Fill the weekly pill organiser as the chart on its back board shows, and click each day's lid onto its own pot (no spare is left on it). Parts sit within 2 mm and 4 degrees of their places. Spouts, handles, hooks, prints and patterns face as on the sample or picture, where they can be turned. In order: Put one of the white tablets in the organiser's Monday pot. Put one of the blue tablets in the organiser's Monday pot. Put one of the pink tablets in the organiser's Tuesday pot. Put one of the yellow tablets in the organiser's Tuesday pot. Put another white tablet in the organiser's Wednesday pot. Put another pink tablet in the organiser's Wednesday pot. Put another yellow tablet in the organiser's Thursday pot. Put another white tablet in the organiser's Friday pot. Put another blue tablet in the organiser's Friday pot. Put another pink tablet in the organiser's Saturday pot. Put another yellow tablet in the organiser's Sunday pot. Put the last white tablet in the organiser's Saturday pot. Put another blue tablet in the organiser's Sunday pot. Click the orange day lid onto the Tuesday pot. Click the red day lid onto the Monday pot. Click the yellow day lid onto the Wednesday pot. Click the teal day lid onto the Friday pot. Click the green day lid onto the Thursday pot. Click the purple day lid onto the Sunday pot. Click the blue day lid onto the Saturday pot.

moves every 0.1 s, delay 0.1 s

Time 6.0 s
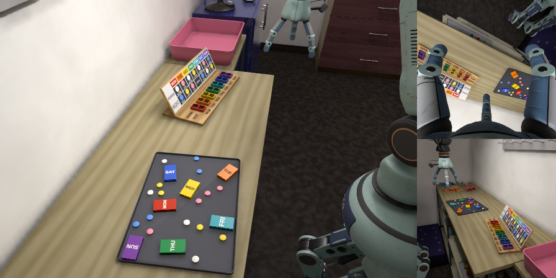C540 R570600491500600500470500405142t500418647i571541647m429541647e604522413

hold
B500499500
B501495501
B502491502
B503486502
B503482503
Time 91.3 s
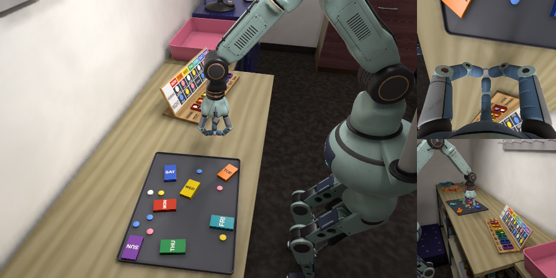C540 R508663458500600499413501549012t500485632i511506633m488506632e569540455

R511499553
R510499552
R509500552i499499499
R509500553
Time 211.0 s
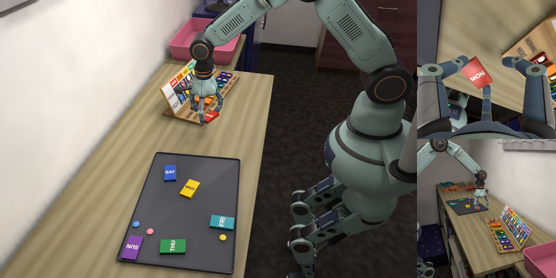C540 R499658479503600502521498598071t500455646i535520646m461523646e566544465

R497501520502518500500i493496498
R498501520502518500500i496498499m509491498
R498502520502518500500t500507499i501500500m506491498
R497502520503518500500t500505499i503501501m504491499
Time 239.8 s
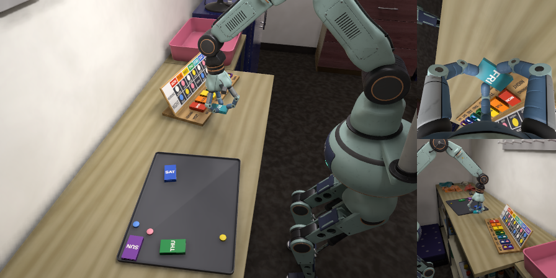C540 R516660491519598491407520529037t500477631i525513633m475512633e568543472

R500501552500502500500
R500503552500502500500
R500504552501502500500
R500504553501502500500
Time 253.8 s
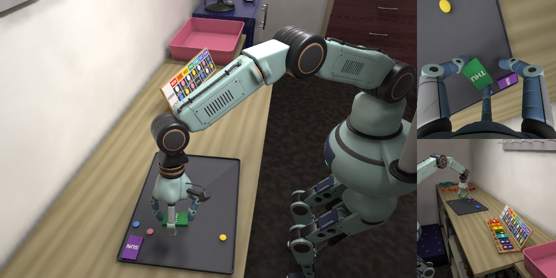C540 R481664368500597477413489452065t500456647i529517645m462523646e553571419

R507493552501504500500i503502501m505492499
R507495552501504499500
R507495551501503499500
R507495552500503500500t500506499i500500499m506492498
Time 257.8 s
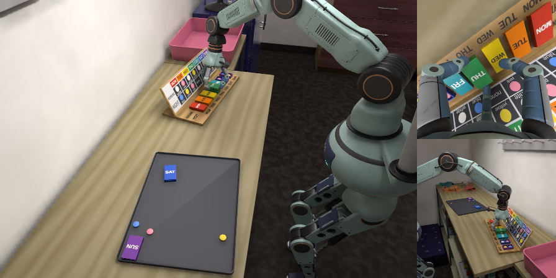C540 R506670546491598480401489493065t500456647i529517645m461523647e567568506

R500505500
R500505500
R500505500t500506499m506493499
R500503500t500502500m502497500
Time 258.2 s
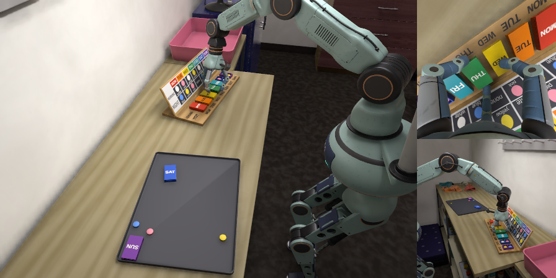C540 R507672546491598480401489492065t500456647i529517645m461523647e567569506

Rt500499500i501501501m499500500
Rt500497500i503502501m497501500
Rt500495500i505503501m495502500
Rt500489500i513507501m490505500
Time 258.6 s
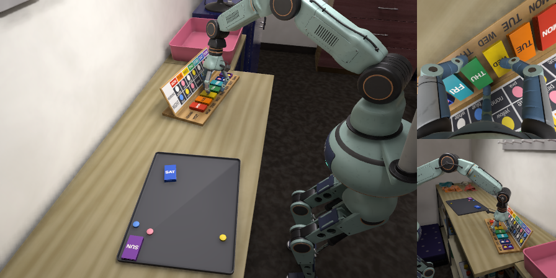C540 R507673546491598480401489492070t500454647i531518646m460524647e567569506

Rt500491500i514507501m493504500
Rt500495500i512506500m496502500
Ri507504500
hold
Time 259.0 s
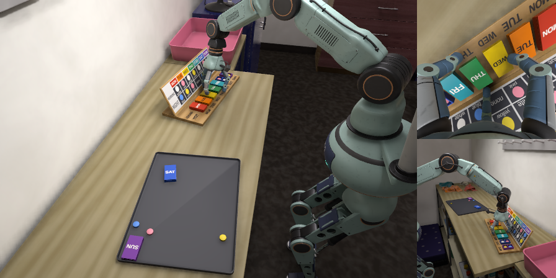C540 R507673546491598480401489492092t500445647i545525647m452528647e567569506

hold
R500496500
R500491500t500506500i496498500m505497500
R500489500t500512498i490495498m510494499
R500491500t500512498i490495498m510494498
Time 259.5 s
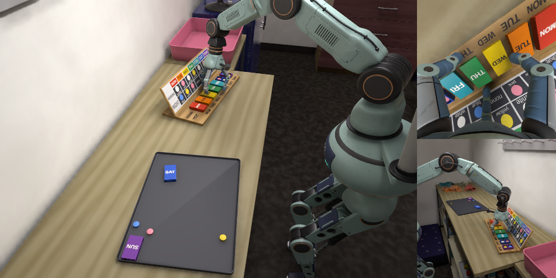C540 R507671546491598480401489492092t500446647i546527647m453527647e567568506

Rt500511494i490494493m510494494
Rt500511491i488493487m512493487
R500502500t500511489i492495490m509495490
R500503501500499500500t500507497i497498500m503498499
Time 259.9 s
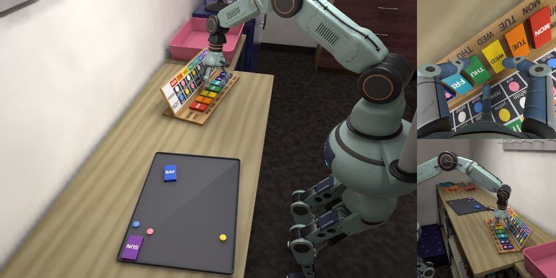C540 R507669546491598480401489492059t500462641i532519640m467519640e568567505

R500504501t500498502i499499497m502499497
R500505500t500498500m501499497
R500506500t500500497
R501506500t500503496i499500499m501499499
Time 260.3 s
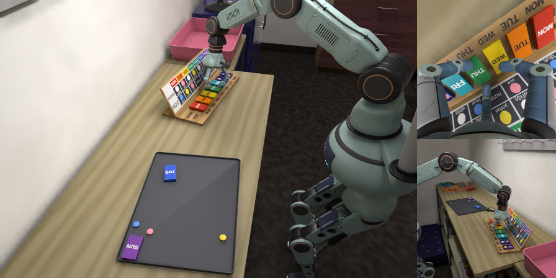C540 R507670546491598480401489492049t500465638i527516634m473516634e567568506

R500507500t500505497i494497497m506497497
R500509500t500501499i499499499m501499499
R500512500t500500499i501501500m499501500
R500514501m497502501
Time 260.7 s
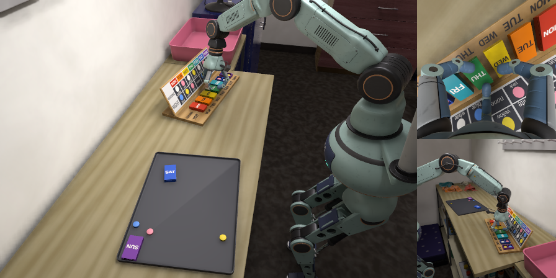C540 R507674546491598480401489492041t500470633i524514631m476514631e567570506

R500518500t500498501i502501501m497502502
R499523500m496501503
R499526500499499500500m495501504
R499527500t500497505m494500505
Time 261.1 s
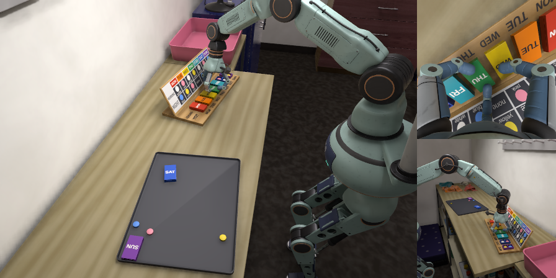C540 R507675546491598482401490492043t500470628i527516632m476516629e566571506

R499527500t500497506m493500507
Rt500496508m492499508
Rt500496509m492499509
Rt500495510m491499509
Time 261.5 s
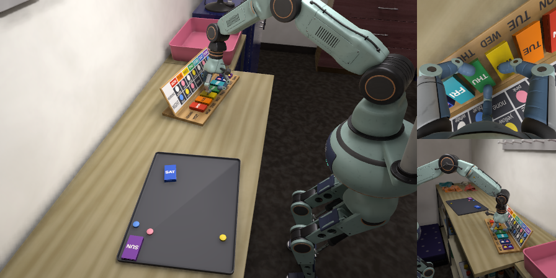C540 R507676546491598484401490492043t500471626i527516632m476517627e566571506

R498523500t500496510m490499510
R498508500t500495510m488499510
R499493500t500494511m487499510
R499486499t500493509m487500508
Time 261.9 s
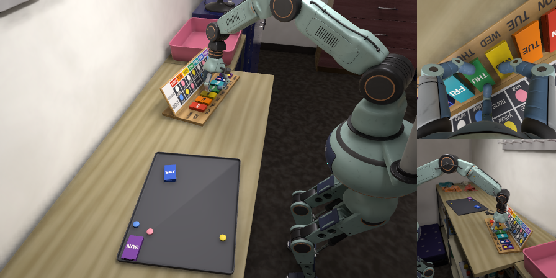C540 R507675546492598483401491491043t500471631i527516632m476515631e566570506

R499483496m490502505
R497481488t500502497m502501498
R494480480t500504494m507501494
R491481469t500504494m508500494
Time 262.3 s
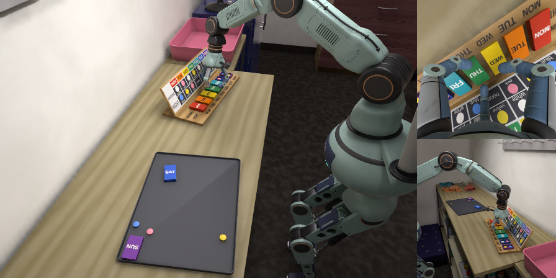C540 R506668544492598480401490491054t500465639i527516632m464515639e567566504

R489484460
R487487454t500501498
R486491451
R485494451
